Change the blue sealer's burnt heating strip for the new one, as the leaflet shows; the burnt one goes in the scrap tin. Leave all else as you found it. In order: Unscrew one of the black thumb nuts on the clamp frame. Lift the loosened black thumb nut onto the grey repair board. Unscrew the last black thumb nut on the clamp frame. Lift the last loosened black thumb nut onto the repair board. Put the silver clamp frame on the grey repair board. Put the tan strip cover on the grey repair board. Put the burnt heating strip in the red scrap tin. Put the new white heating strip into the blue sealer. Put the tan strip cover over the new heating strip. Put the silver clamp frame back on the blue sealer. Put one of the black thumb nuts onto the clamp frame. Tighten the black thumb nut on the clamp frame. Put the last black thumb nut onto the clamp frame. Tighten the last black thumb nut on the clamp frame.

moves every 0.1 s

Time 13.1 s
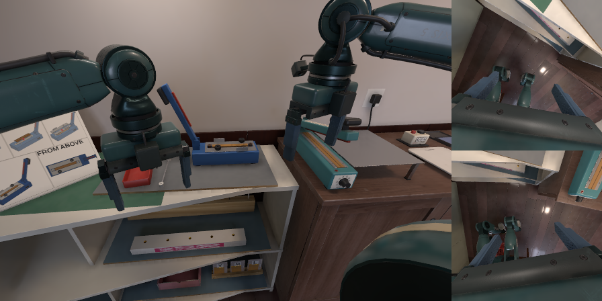C531 R542551336499600500587501550110e606511299 L467565320500600500587500550110e412523269

hold
B503502498
B511507494
B521513488
B532519482
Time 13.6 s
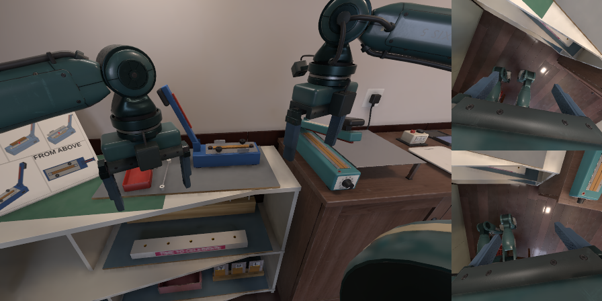C530 R542551336499600500587501550110e607511299 L467565320500600500587500550110e414523268

B540524477
B547529473
B552531470
B554532469
B554532469
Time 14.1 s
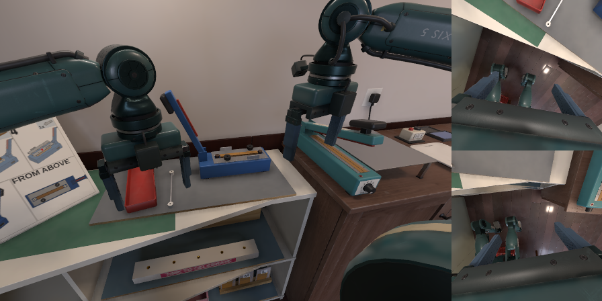C531 R542551336499600500587501550110e609511299 L467566320500600500587500550110e415523266

B552531470
B548529472
B542525475
B534520480
B524515486
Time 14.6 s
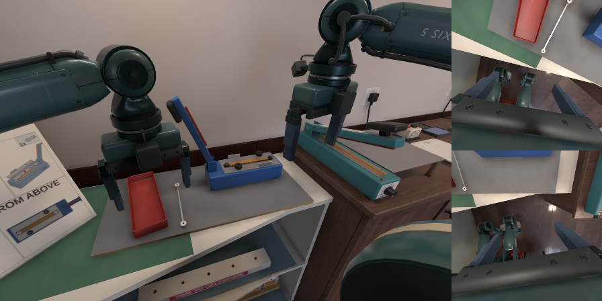C531 R542551336500600500587501550110e608511299 L467566320500600500587500550110e414523268

B513509492
hold
hold
hold
hold
hold
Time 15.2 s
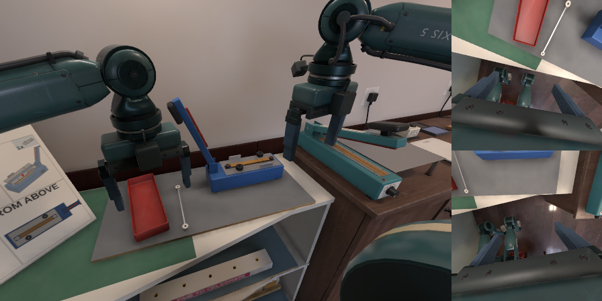C531 R542551336500600500587501550110e606511299 L467566320500600500587500550110e412523269

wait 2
R499500500
R497501499499500502500
R495502497498501504500
R492503496497501507500e502502498
R487503494495502509500e503502497
